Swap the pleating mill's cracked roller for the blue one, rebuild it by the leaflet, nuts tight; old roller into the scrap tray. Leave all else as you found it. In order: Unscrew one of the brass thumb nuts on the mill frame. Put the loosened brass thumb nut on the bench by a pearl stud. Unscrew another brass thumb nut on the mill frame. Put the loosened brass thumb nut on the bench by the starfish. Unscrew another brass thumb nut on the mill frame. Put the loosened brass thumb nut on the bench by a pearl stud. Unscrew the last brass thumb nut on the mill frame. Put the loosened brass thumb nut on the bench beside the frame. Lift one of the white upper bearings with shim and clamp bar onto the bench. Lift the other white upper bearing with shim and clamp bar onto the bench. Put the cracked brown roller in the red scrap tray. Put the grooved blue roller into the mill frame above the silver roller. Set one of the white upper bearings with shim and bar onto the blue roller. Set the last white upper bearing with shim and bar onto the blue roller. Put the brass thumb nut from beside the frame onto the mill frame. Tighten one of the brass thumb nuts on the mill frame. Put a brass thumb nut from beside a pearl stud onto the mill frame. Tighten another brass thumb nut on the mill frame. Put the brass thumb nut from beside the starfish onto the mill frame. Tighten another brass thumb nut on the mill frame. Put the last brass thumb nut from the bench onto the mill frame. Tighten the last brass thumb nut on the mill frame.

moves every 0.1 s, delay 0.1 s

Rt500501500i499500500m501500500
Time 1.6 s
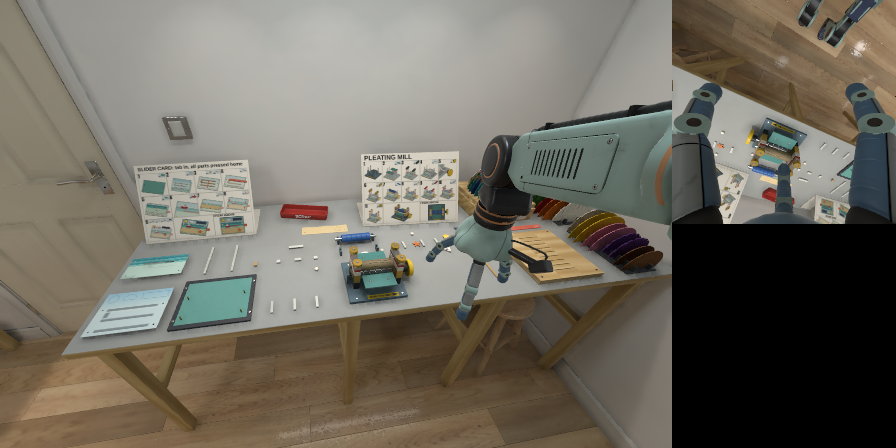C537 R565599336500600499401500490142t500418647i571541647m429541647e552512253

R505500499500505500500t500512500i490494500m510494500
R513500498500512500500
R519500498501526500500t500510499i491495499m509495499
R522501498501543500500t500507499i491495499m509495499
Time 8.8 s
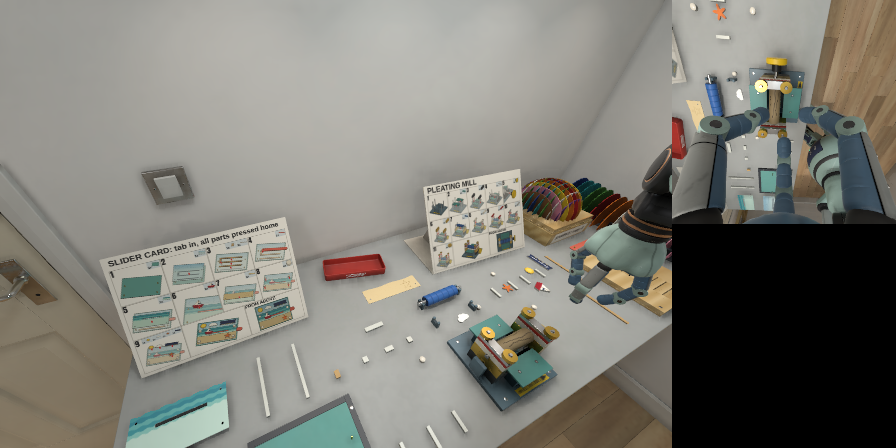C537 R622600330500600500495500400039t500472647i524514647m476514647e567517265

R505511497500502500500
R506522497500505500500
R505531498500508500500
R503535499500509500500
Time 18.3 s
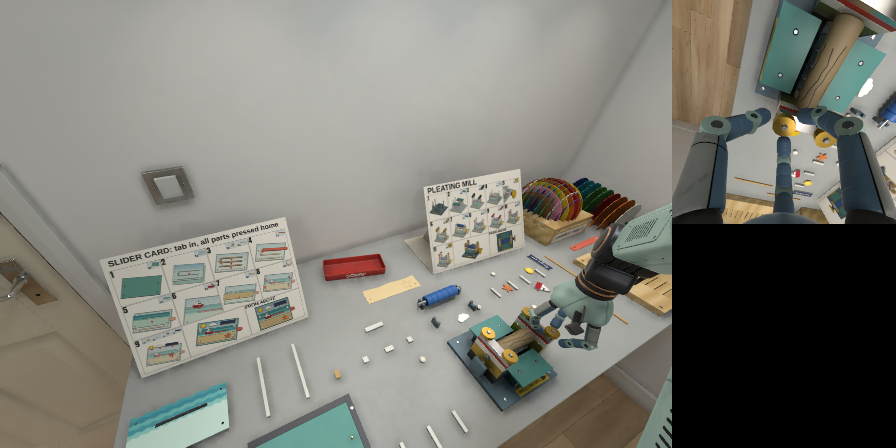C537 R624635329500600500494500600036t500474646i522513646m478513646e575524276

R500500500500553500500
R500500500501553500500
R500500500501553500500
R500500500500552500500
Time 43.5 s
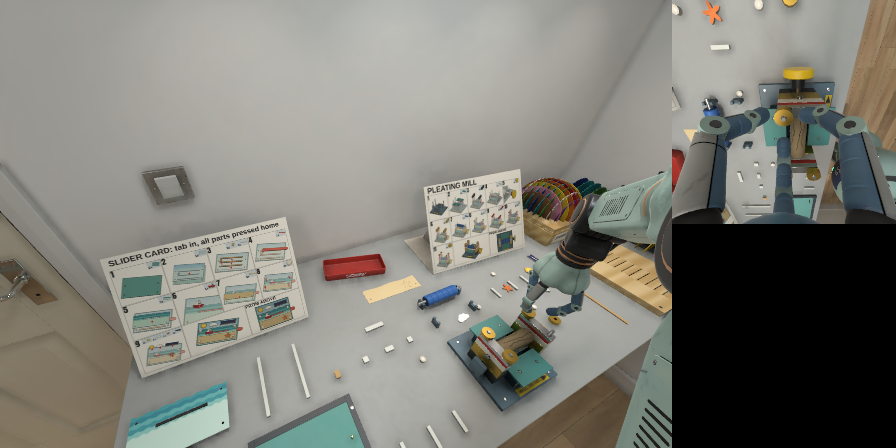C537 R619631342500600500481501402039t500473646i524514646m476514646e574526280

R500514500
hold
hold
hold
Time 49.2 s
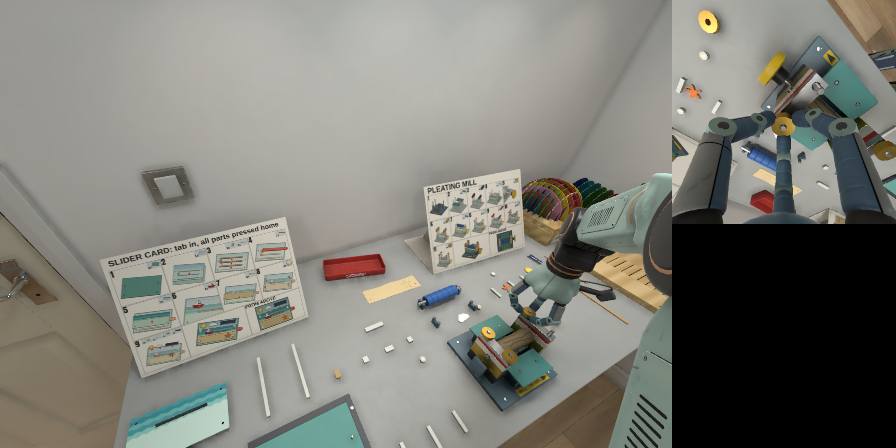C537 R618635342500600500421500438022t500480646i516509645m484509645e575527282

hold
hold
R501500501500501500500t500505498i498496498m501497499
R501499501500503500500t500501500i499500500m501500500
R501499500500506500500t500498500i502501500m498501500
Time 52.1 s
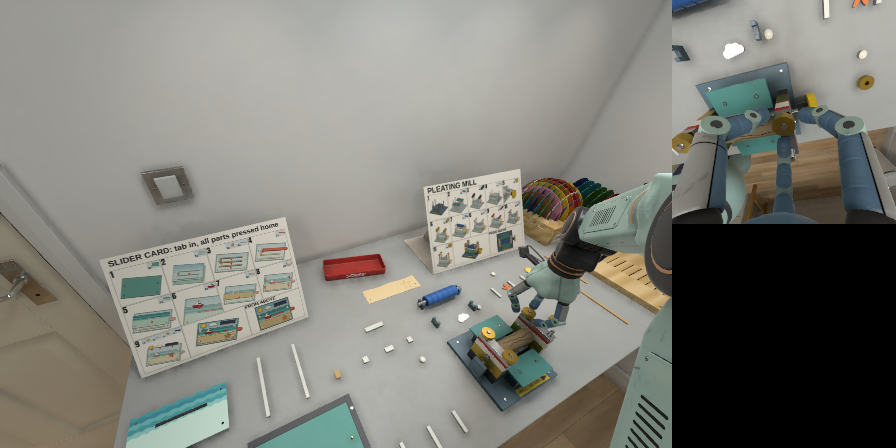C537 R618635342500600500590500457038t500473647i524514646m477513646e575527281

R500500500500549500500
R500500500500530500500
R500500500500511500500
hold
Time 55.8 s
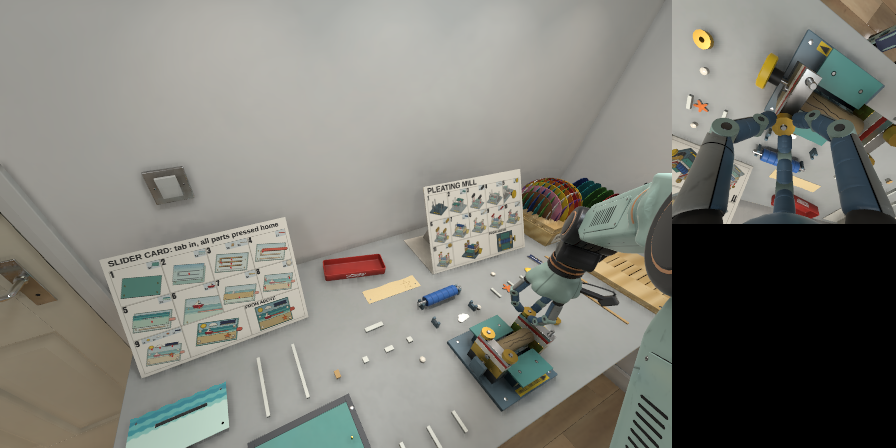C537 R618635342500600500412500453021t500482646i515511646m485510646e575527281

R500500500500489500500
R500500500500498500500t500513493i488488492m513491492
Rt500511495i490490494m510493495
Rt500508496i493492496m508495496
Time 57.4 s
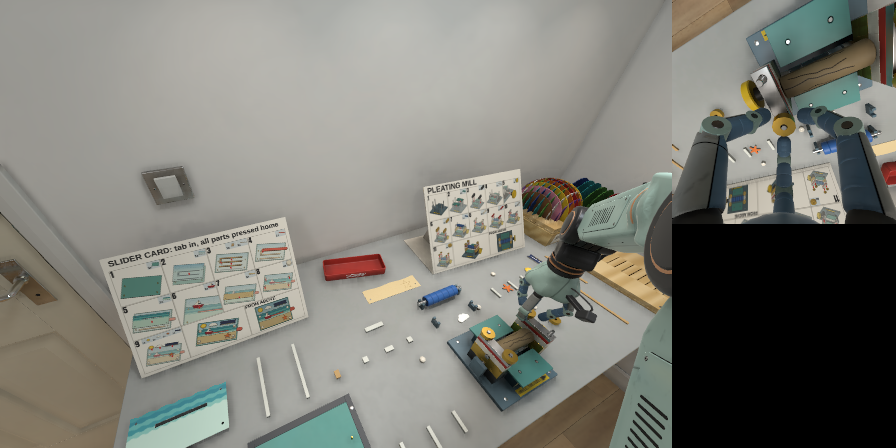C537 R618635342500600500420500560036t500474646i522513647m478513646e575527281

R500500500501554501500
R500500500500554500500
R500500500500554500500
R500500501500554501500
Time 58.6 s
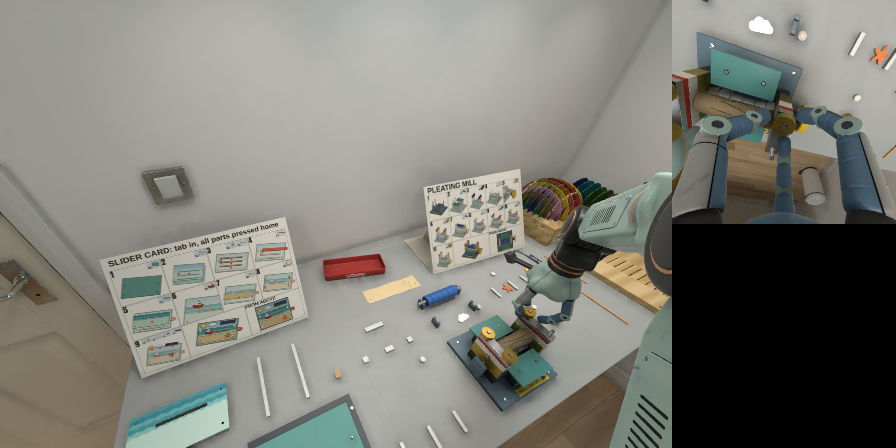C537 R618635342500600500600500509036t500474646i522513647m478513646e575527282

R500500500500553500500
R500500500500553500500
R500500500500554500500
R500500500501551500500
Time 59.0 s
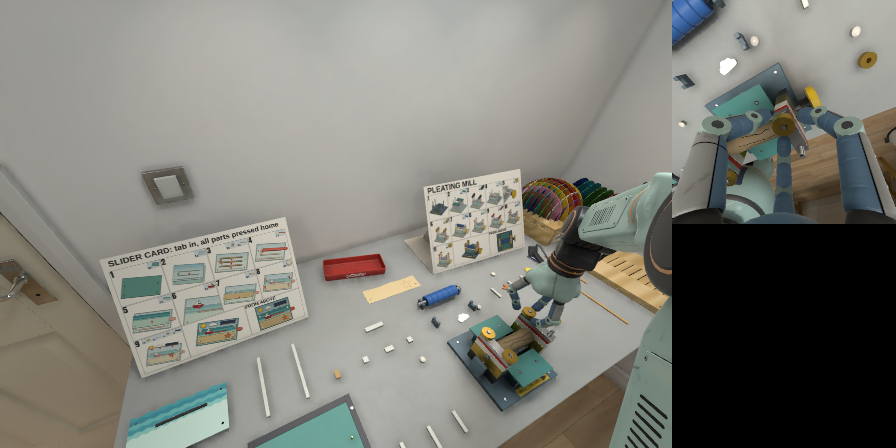C537 R618635342500600500576500435036t500474646i522513647m478513646e575527282

R500500500501532500500
R500500500500511500500
R500500500
R500500500500500500500
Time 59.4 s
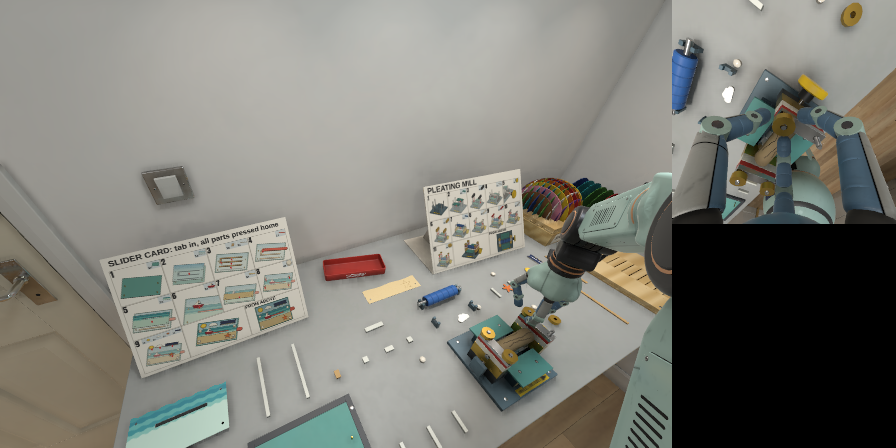C537 R618635342500600500546500411036t500474646i522513647m478513646e575527281

Rt500506500i495497500m505497500
Rt500501499i498499499m502499499
R500500500500499500500t500506498i492495497m508495497
Rt500504500i496498500m504498500
R500500500500498500500t500502501i498499501m499500501
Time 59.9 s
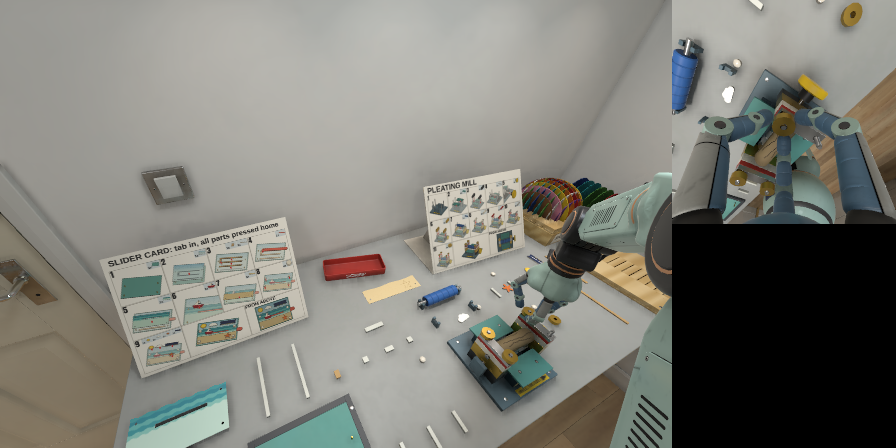C537 R618635342500600500546500411028t500478645i519511646m481511645e575527281

R500500500500495500500t500498501i501501501m499500501
R500500500500490500500t500504498i493496496m507496496
R500500500500481500500t500510495i487492492m514492492
R500500500500471500500t500506497i492495495m509495495
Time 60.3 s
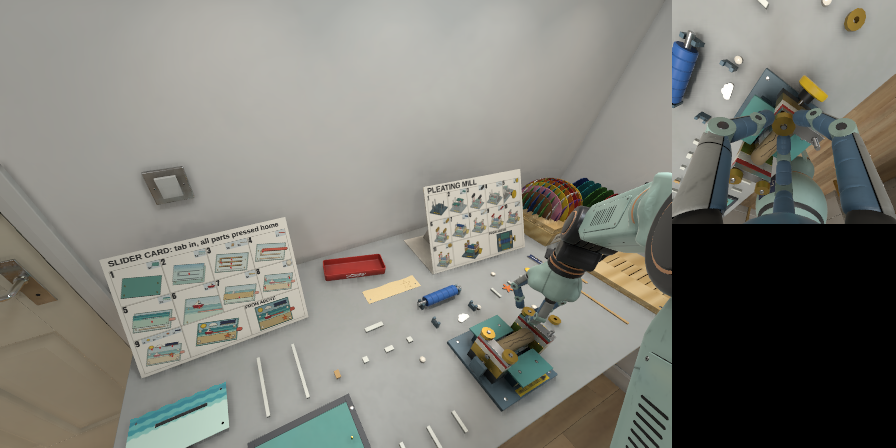C537 R618635342500600500554500416025t500479646i517510646m482510646e575527281

R500500501500459500500t500506497i491493495m510495496
R500499500500449499500t500507497i491493495
R500499500500446499500t500508496i489492494m512494494
R499500500500445500500t500510496i487491493m514493493
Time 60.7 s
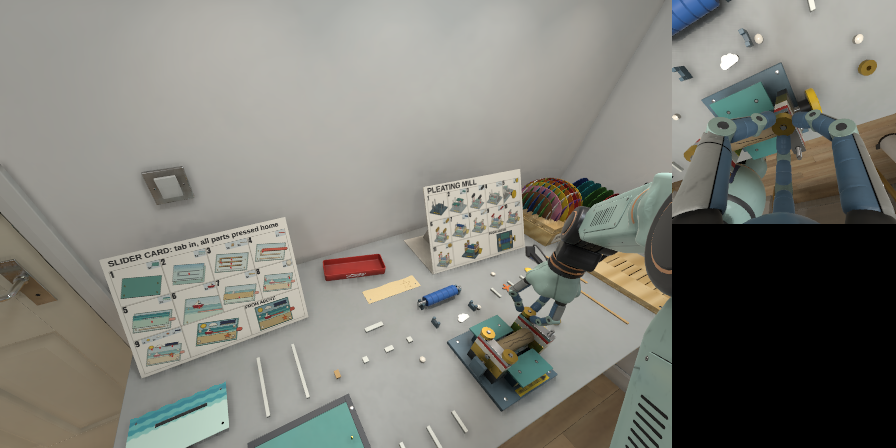C537 R618635342500600500591500460022t500481645i515510645m483509645e575527281

R499500500499445500500t500511495i486490492m516492492
R500499500499445500500i486489492
R500499500500445500500
R500500500500445500500m515491492
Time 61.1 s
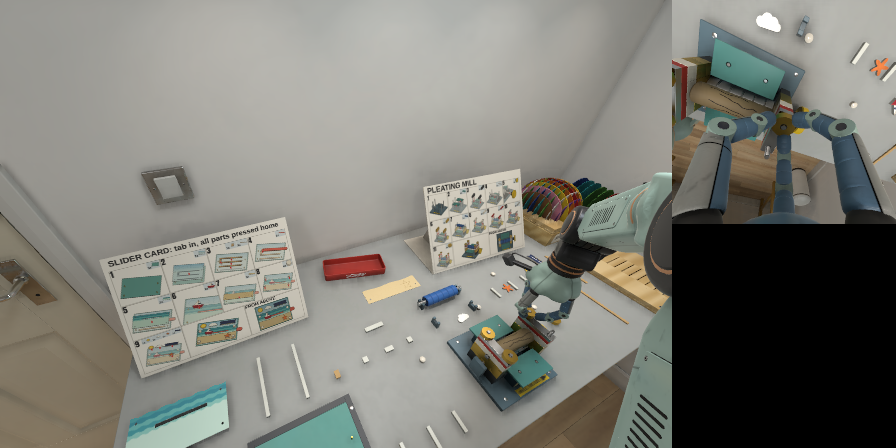C537 R618635342500600500592500540021t500481645i515510645m484509645e575527282

R500500500500444499500
R499500500500444499500
R500500500500445500500
R500500499500445500500
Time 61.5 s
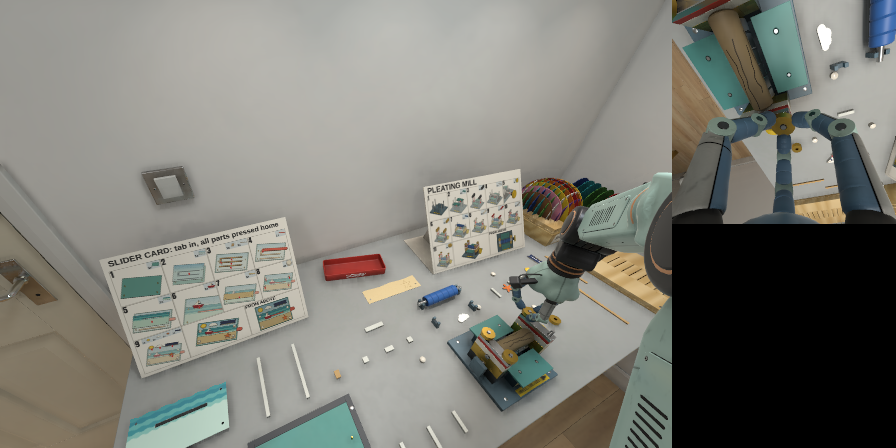C537 R618635342500600500532500595021t500481645i515510645m484509645e575527281

R500500499500445500500
R500500500499445499500
R500500500499444499500
R500500500500445500500
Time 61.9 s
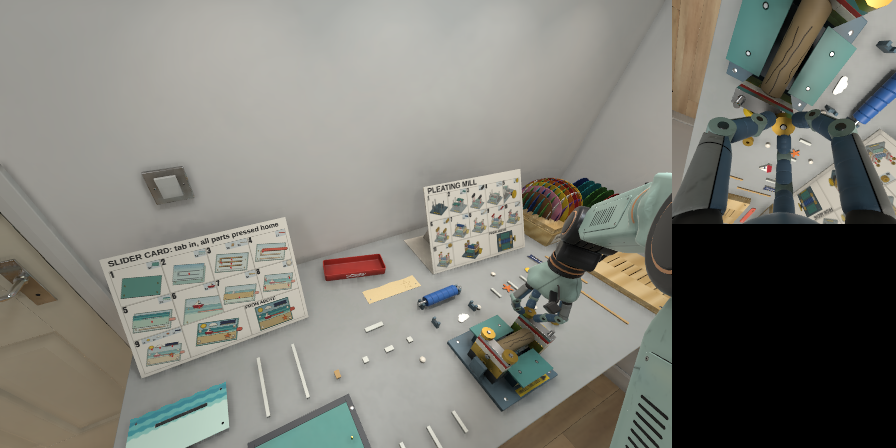C537 R618635342500600500451500587021t500481645i515510645m484509645e575527281

R501500500500444500500
R501500500500444500500
R501500500500445499500
R501500500500445499500
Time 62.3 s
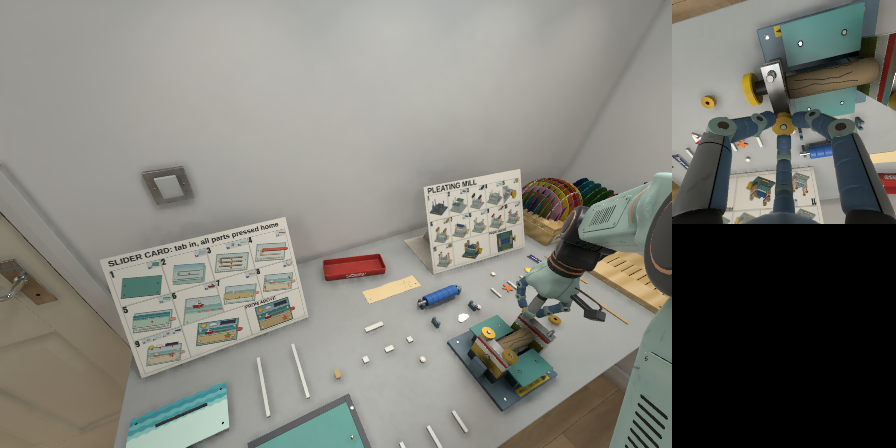C537 R618635342500600500403500523021t500481645i515510645m484509645e575527282

R501500500500444499500
R501500500500448500500
R501500500500467500500
hold
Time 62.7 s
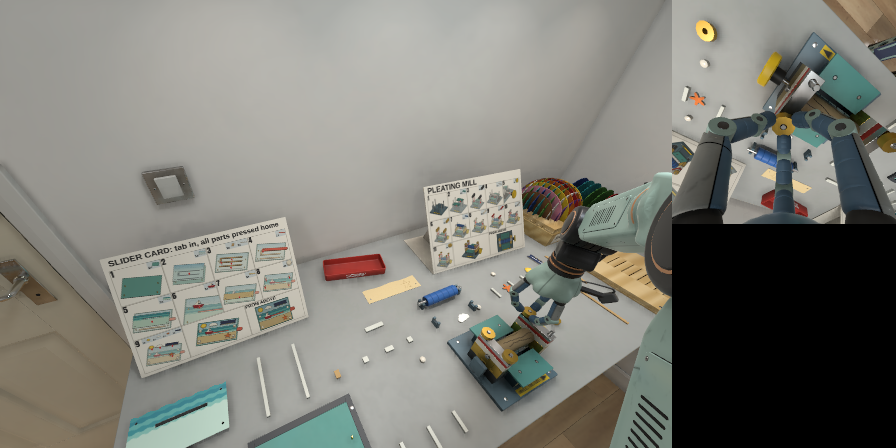C537 R618635342500600500416500446021t500481645i515510645m484509645e575527281

hold
R501500501500500500500
hold
Rt500508496i490491494m511493494
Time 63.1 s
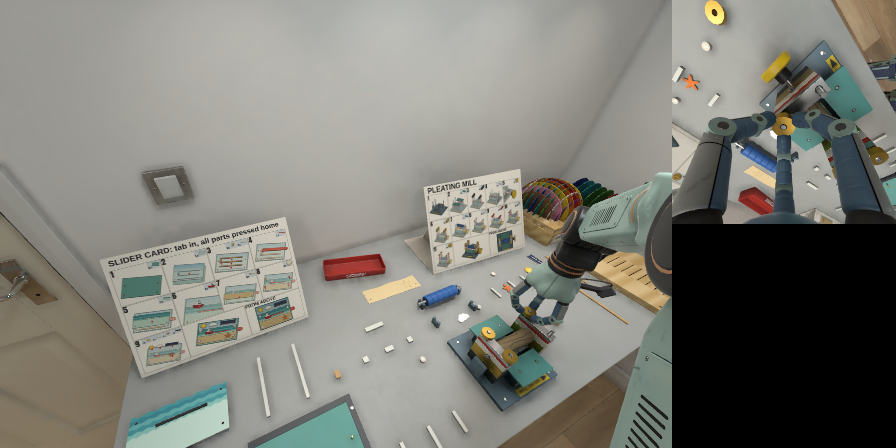C537 R618635342500600500422500437021t500481645i515510645m484509645e575527282

Rt500503499i496497498m504498498
R501499500500503500500t500499500i501500500m499500500
R501499500500506500500t500497500i503501500m498501500
R500499500500512500500t500495500i504502500m497502500
R500499500500529500500
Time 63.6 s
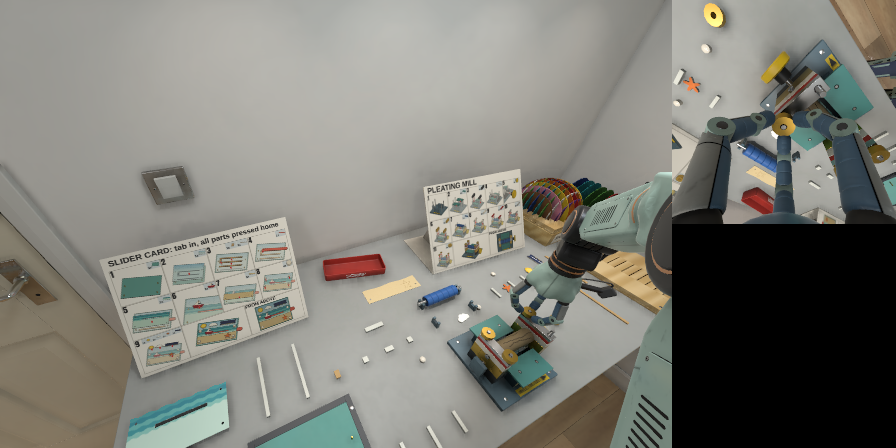C537 R618634342499600500420500440025t500479645i517511645m482511646e575527281

R500500500500545500500t500498500
R500500500500553500500t500499500i502501500m497501500
R500500500500554500500t500498501i503501501m497501501
R500500500500555500500i503501501m497501501
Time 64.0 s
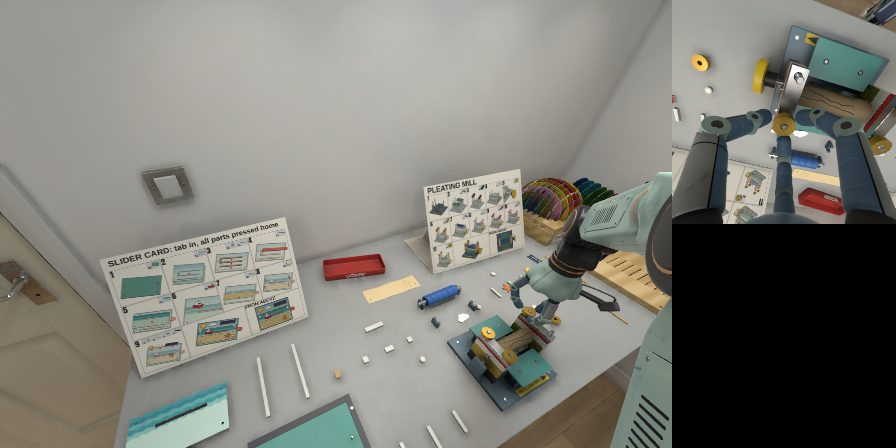C537 R618634342500600500400500495032t500476645i520512645m480512646e575527281

R500501501500554500500t500498501m498501501
R500500501500555500500
R500500500501555501500i501501500m499501500
R500500500501555501500t500499500
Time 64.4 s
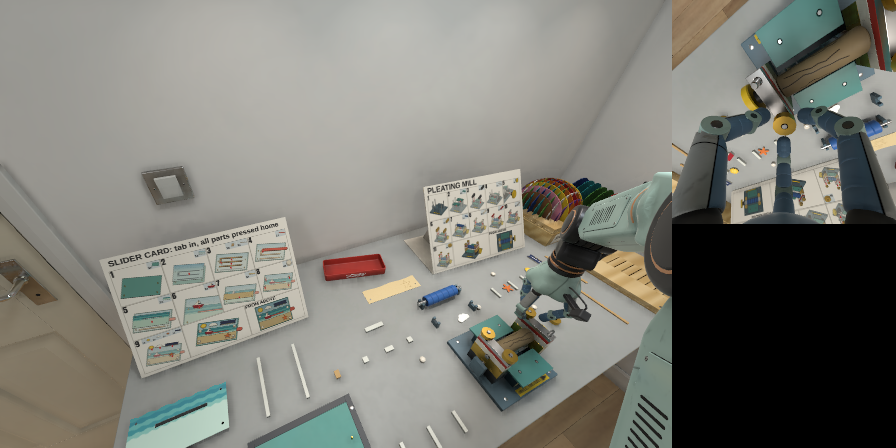C537 R618634342500600500428500570037t500473646i523513646m477513647e575527281

R500500500500554500500
R500500500500555500500
R500500500500555501500
R500500500500555501500
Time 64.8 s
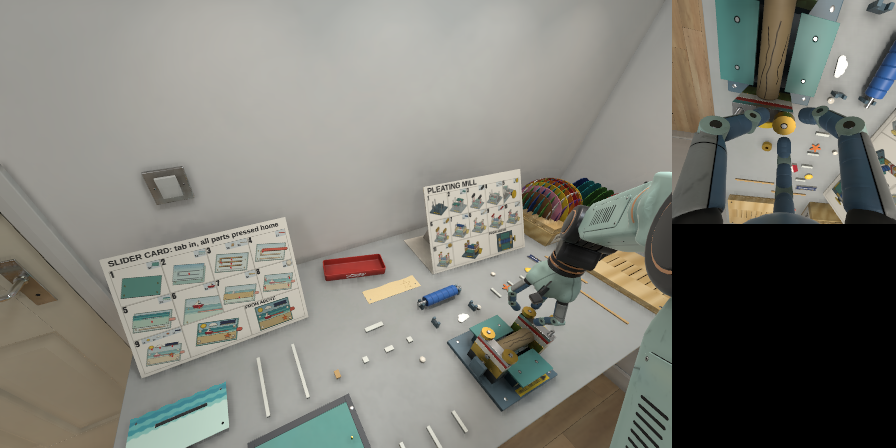C537 R618634342500600500502500600039t500473646i523514646m476514646e575527281

R500500500500554500500
R500500500500555500500
R500500500501556500500
R500500500501555500500
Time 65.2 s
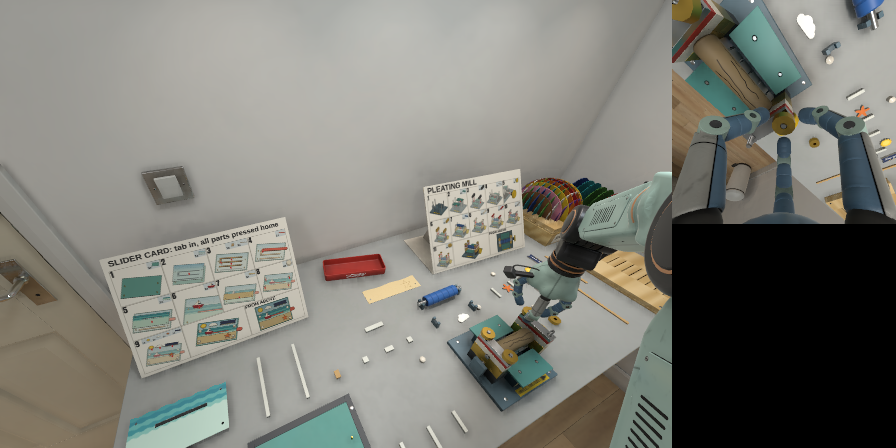C537 R618634342500600500581500558039t500473646i523514646m476514646e575527281

R500500500500554501500
R500500500500555501500
R500500500500556500500
R500500499500555500500
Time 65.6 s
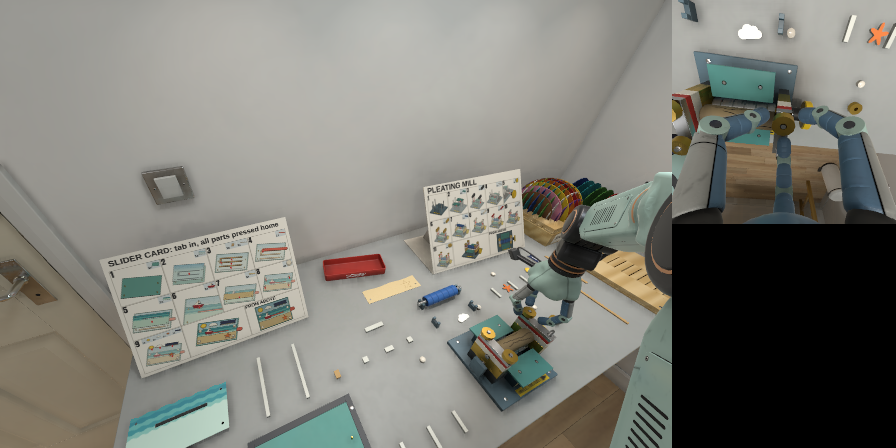C537 R618634342500600500600500490039t500473646i523514646m476514646e575527281

R500500500500554500500
R500500500500555500500
R499500500500552500500
R499500500501532500500
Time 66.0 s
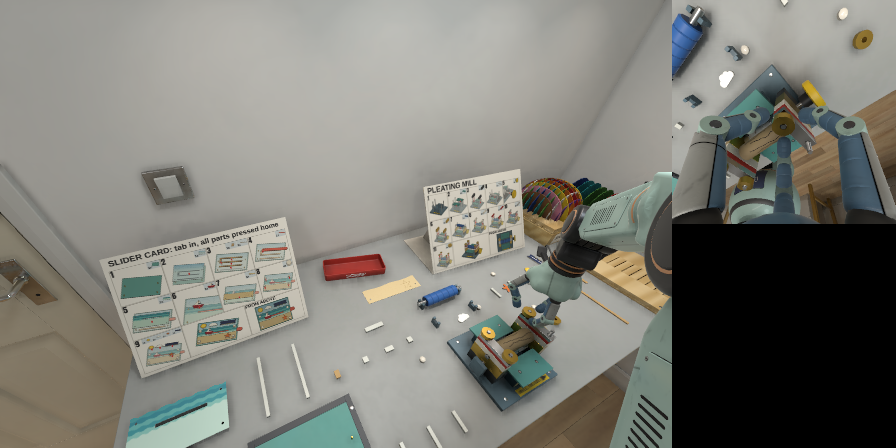C537 R618634342500600500560500420039t500473646i523514646m476514646e575527281

R500500500
hold
hold
Rt500505500i496497500m505497500
Rt500511500i491494500m510494500
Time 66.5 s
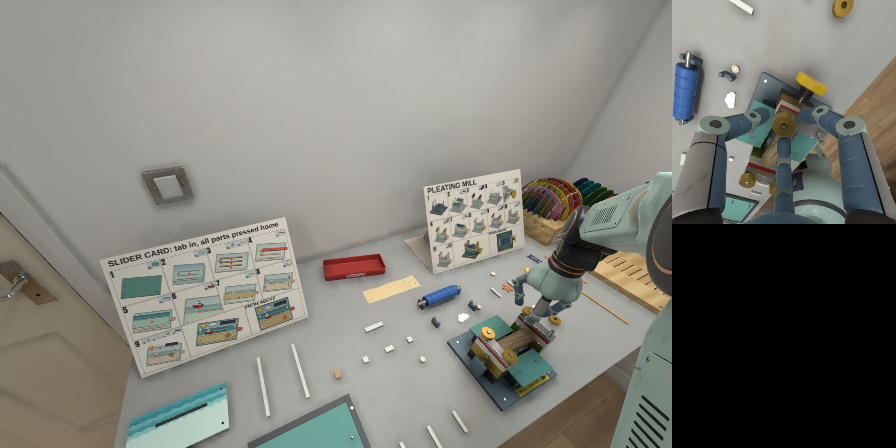C537 R618634342500600500536500407039t500473646i523514646m476514646e575527281

R500500500499499500500t500501499i498498499m503499499
R500500500499498500500t500506497i491495496m509495496
R500500500500495500500t500511495i487492493m514492492
R500500500500491500500
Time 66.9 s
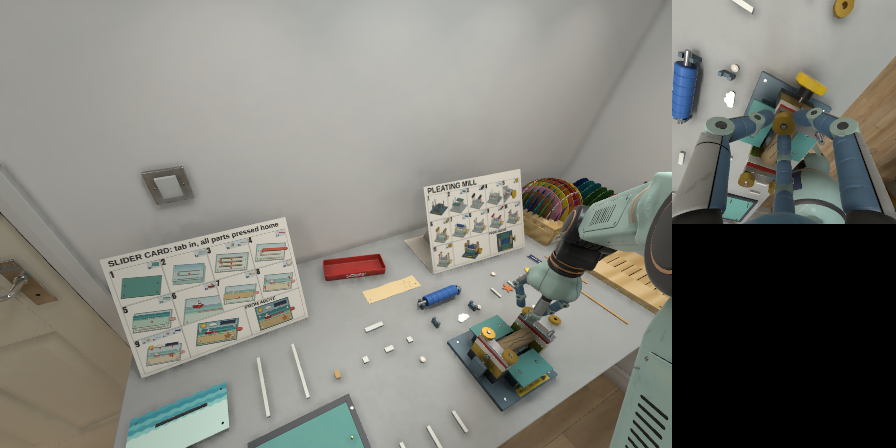C537 R618634342500600500537500407026t500478645i517510645m482510646e575527281

R500499500500481500500t500508498i490494496m512494495
R500500500500471500500t500508497
R500500500500460500500
R500500500500452500500i490493495m512495494
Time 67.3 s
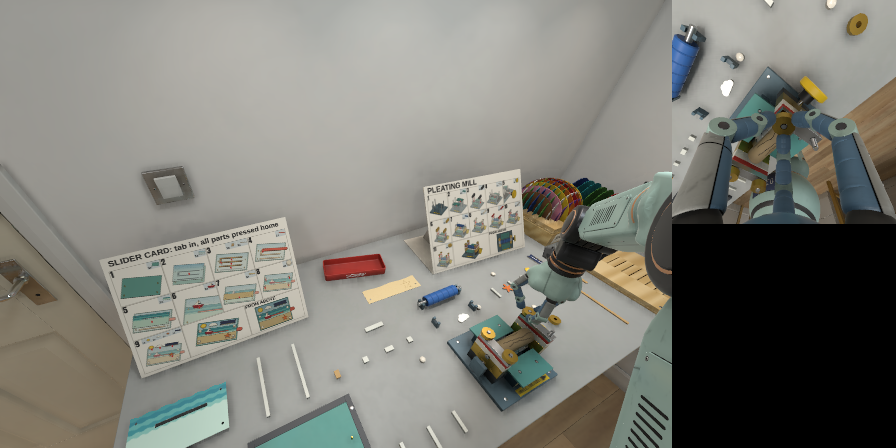C537 R618634342500600500561500421022t500481645i516510645m483509646e575527281

R500500500500448500500i489493494m513494493
R500500500500448500500t500510496i487492493m515493493
R500500500500448500500t500511495i485491492m516492492
R500500500500448500500t500512494i484490491m517492491
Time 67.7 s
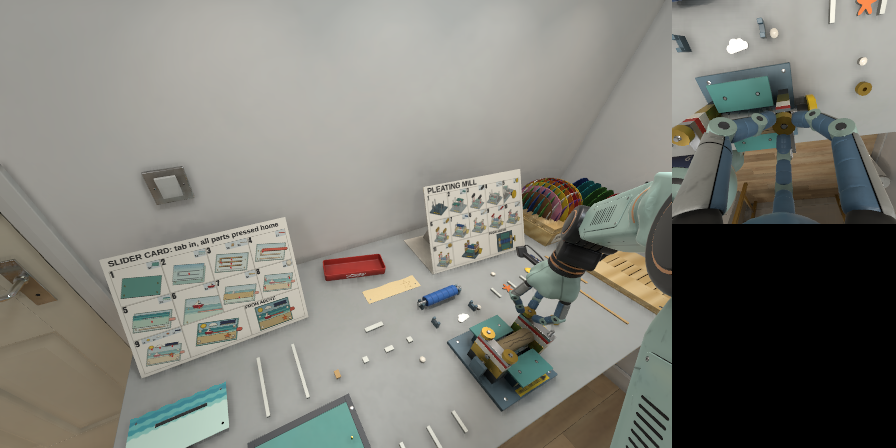C537 R618634342500600500599500483022t500481645i516510645m484509645e575527281

R500500500500448499500
R500500500500449499500
R500500500499448500500
R500500500499448500500
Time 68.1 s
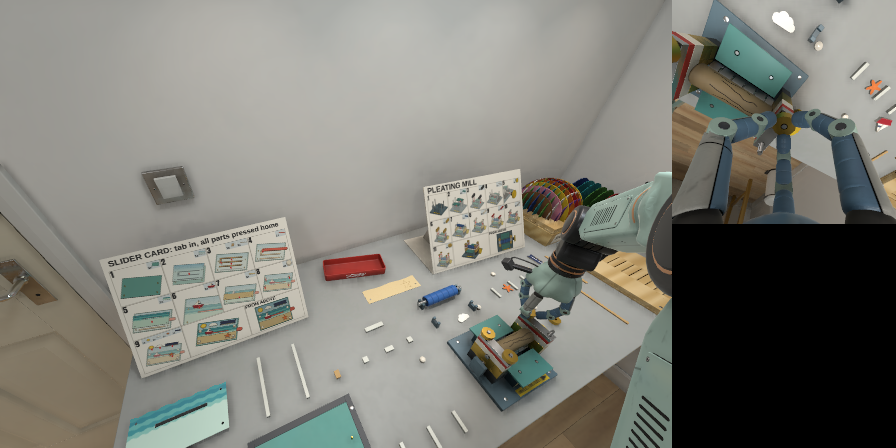C537 R618634342500600500582500558021t500482645i516510645m484509646e575527281

R500500500500448500500
R500500500500448500500m518493491
R500500500500448500500
R500500500500448499500
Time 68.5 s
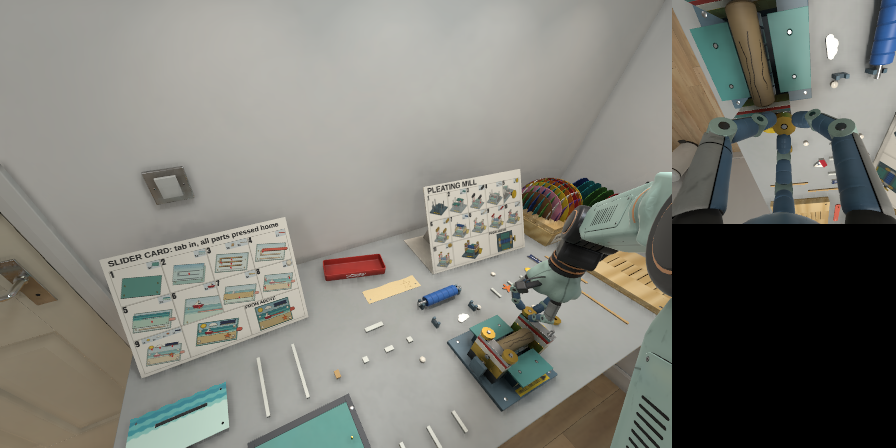C537 R618634342500600500517500599021t500482645i516510645m484509646e575527281

R500500500500448499500
R500500500499448500500
R500500500499447500500
R500500500500448500500
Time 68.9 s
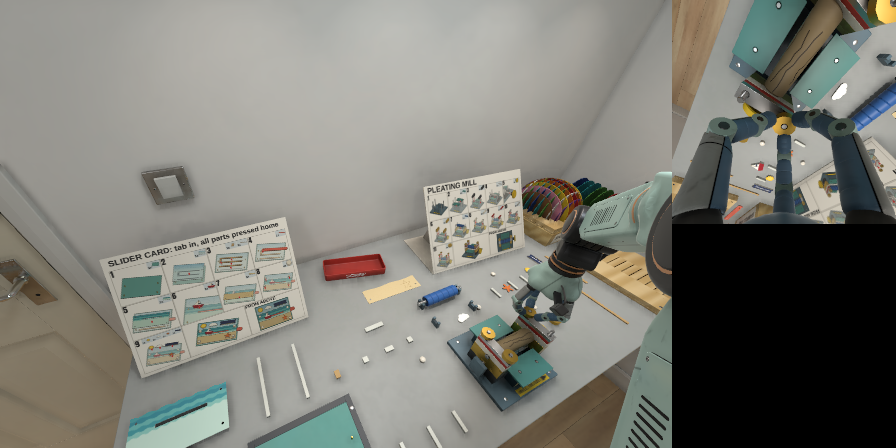C537 R618634342500600500443500582021t500482645i516510645m484510646e575527281

R500500500500448500500
R500500500500448500500
R500500500500448499500
R500500500500447499500
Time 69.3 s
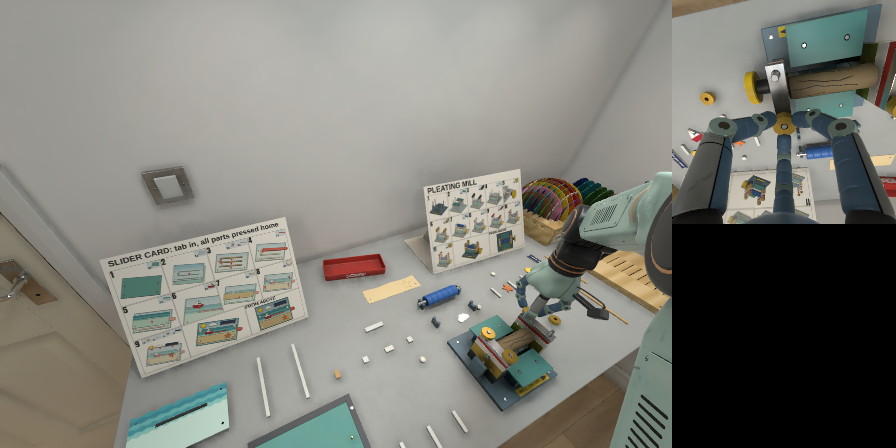C537 R618634342499600500402500519021t500482645i516509645m484510646e575527281

R500501500500448500500
R500500500500452500500
R500499500500470500500
R500498500
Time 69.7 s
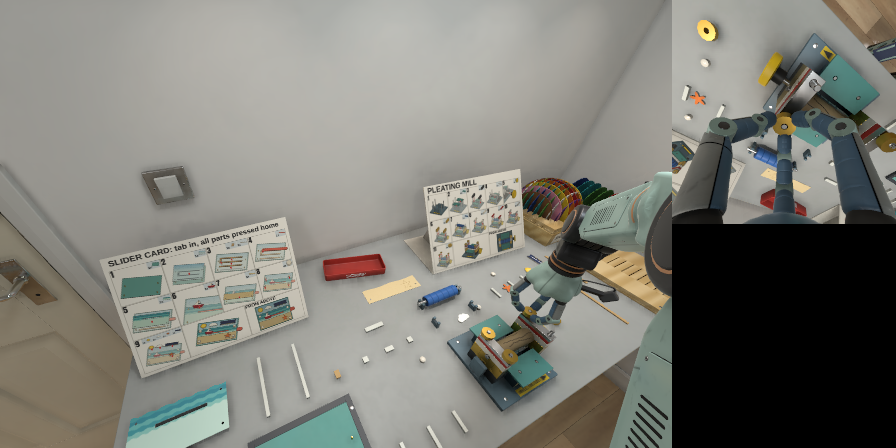C537 R618634342500600500416500445021t500482645i516509645m484510646e575527281

R500496500500498500500t500509496i486492492m515494492
R500494500t500507497i488494494m512496494
hold
hold
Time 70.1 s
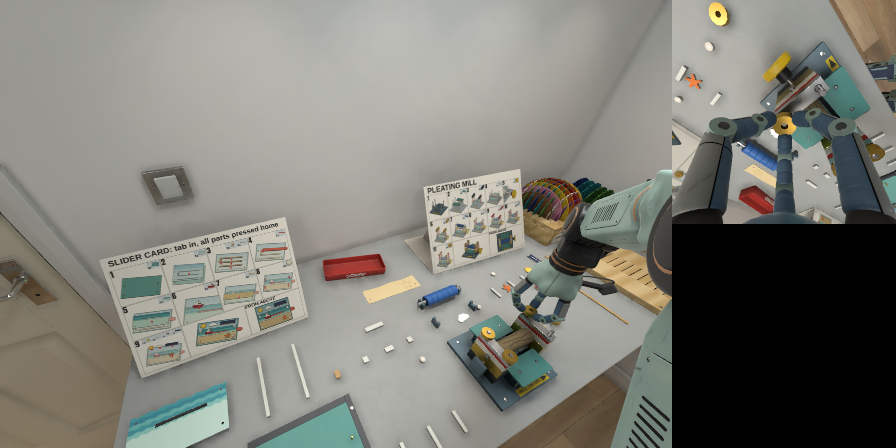C537 R618632342500600500423500437022t500481645i517509645m485510645e574527281

R500500500
hold
R500498500
R500492500500502500500
R501485501500506500500
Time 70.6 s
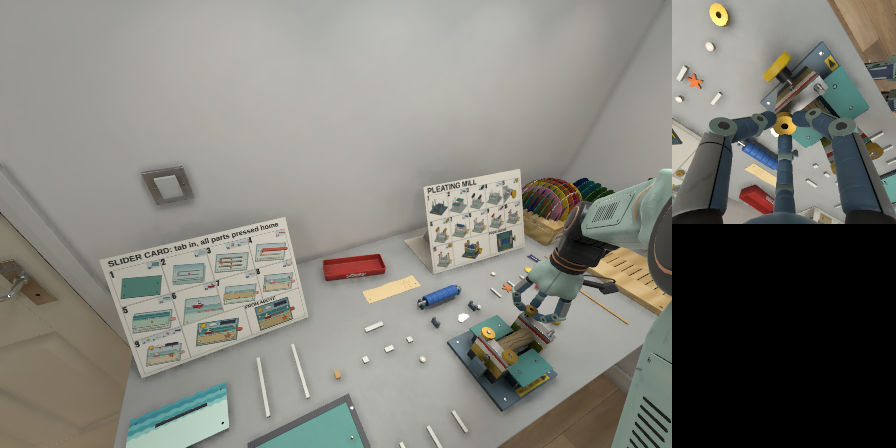C537 R618632342500600500422500437022t500481645i517509645m485511645e574526281

R506484506500523500500
R510487511500542500500
R512493513500552500500i486494493m512494494
R512496513500556500500t500509496i484493492m514493493
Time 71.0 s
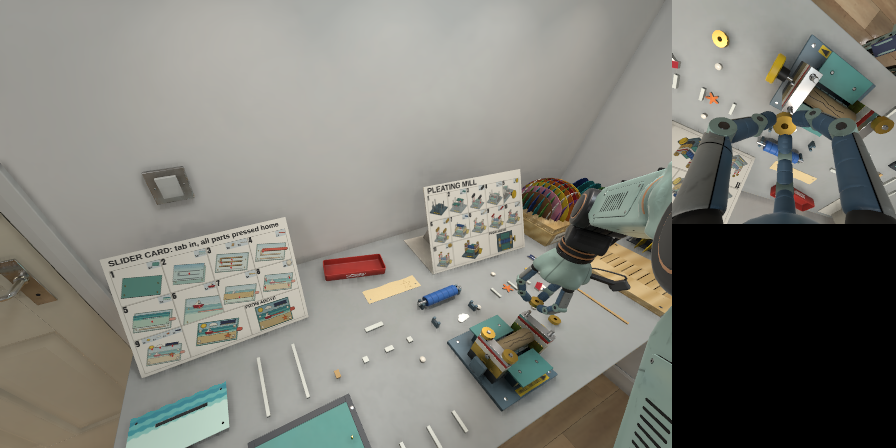C537 R621626345500600500403500477022t500481645i517509645m485511645e576527282

R512498513500556500500t500510495i482492490m515492491
R512499513501557500500t500511495i482491490m517492491
R512499513501556500500
R511500512500556500500
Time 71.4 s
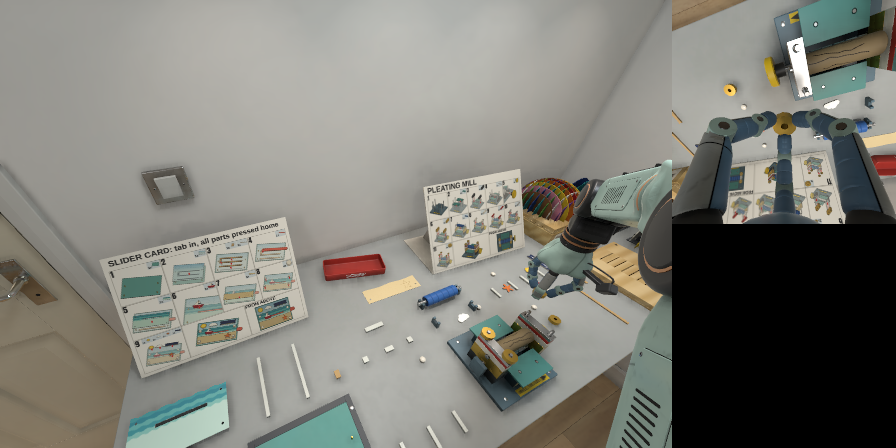C537 R626625350500600500413500548021t500482645i516510645m484510645e578530285

R512500513500557500500
R512500513501557500500
R512500513501557500500
R511501513501556500500
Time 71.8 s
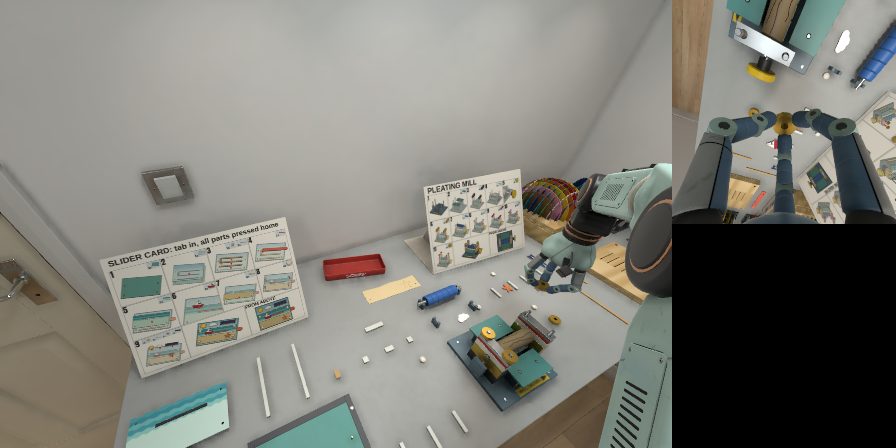C537 R631625356500600500478500598021t500482645i516510645m484510645e582535289

R512502513500557500500
R512504512500556500500
R511506512501557500500
R510508511501556500500
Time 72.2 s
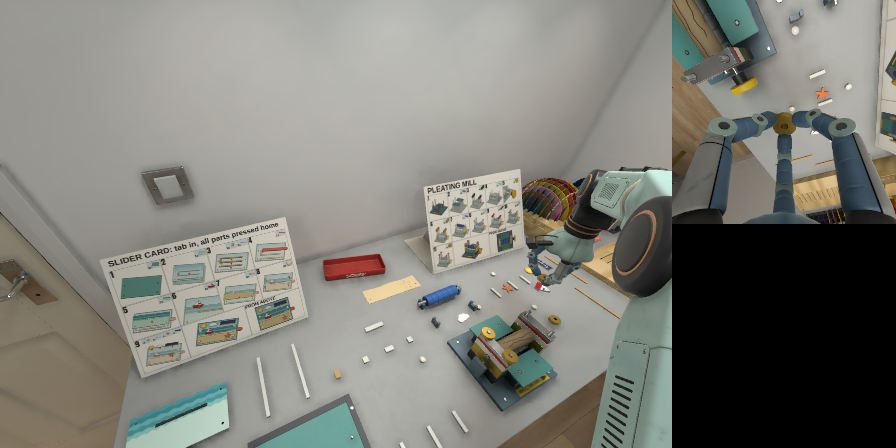C537 R637626362500600499566501575021t500482645i516510645m484510645e588543294

R509512510501557500500
R508518508501552500500
R506529506501535500500
R504540504500517500500
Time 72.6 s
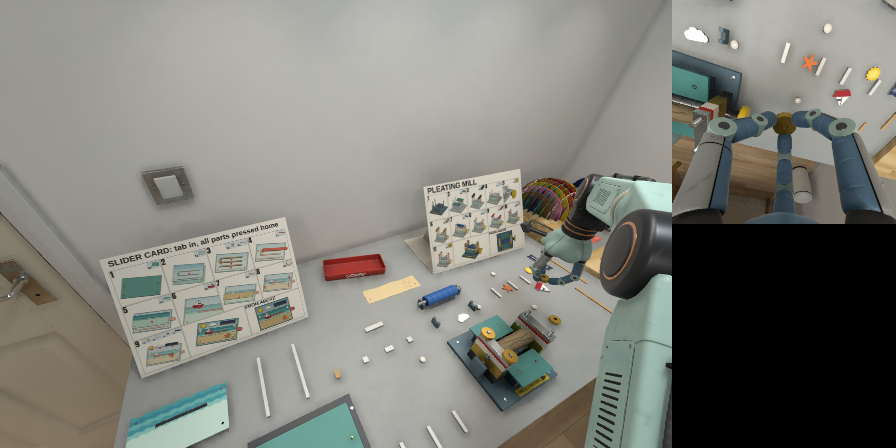C537 R640631366500600500599500512021t500482645i516510645m484510645e591548297

R501548502500506500500
R500550501
R500542500
R500532500
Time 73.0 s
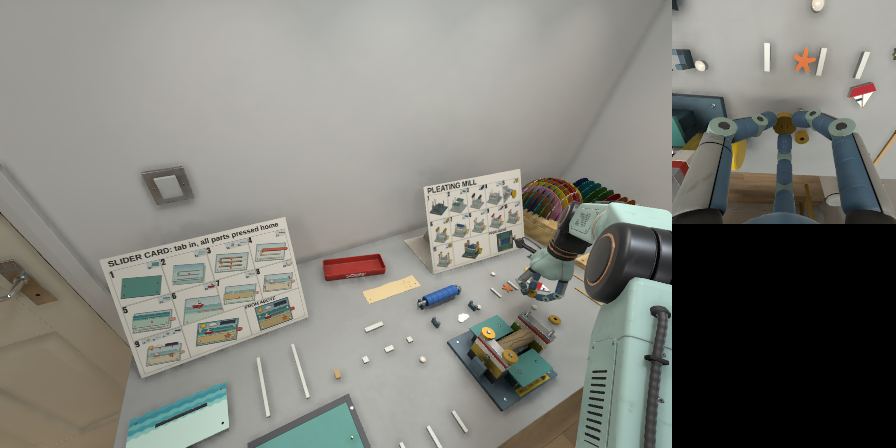C537 R641650367500600499600500496021t500482645i516510645m484510645e593556302

R499523500
R499518500t500509496i484493491m514495493
R500510500t500506497i487494493m511496495
hold
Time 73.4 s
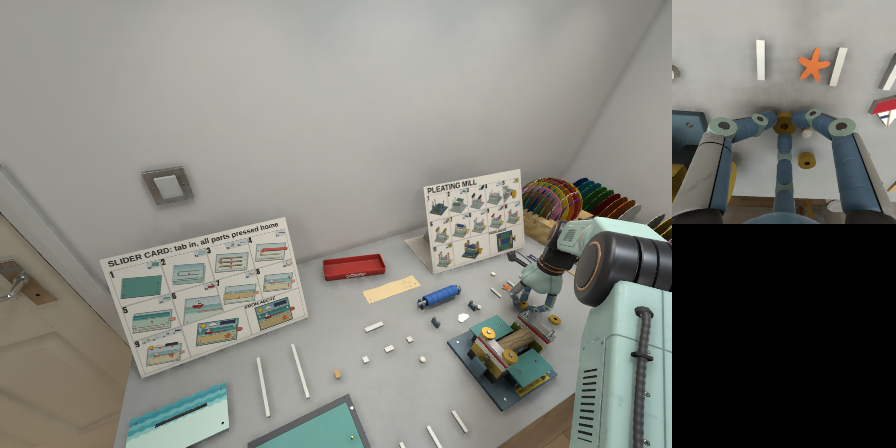C537 R641662367500600500600500496021t500482645i516510645m484510645e595561304

Rt500507497i486494493m513495494
Rt500507498i487494494m511496495
Rt500505498i490496495m509497496
Rt500502499i496499499m503499499
Rt500499500i501500500m499500500
Rt500497500i503501500m497502500
Rt500495500i504502500m496503500
Ri503502500m497502500
